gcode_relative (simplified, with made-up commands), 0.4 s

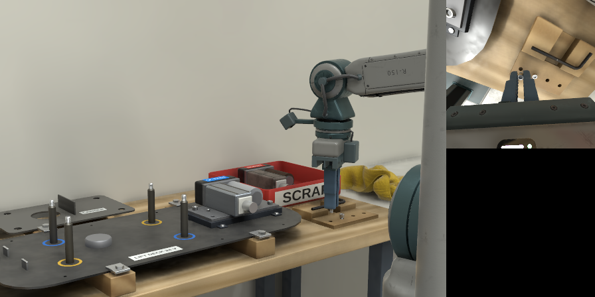R 531 -203 846, 0 0 -100, 61 -79 0, 8. Camera -496 608 1192, 85 -49 -19, -49 -87 0

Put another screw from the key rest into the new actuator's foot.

G91 G1 X0.9 Y6.2 Z87.0 A0.4 B-0.2 C35.0 S0.2
